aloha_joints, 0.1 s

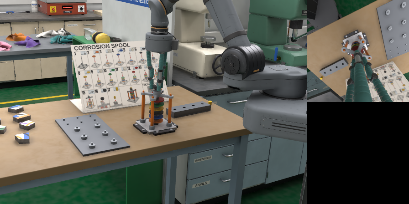R joints -37 63 27 99 -17 64 157, 519 -66 969, 0 1 -100, 35 94 1, 28. Torso joints 754. Camera -2 1298 1401, 35 -88 -32, -93 -37 3
[-0.653, 1.107, 0.471, 1.722, -0.293, 1.111, 2.741, 0.21, 0.754]

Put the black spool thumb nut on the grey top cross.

[-0.618, 1.063, 0.465, 1.740, -0.295, 1.108, 2.456, 0.31, 0.754]
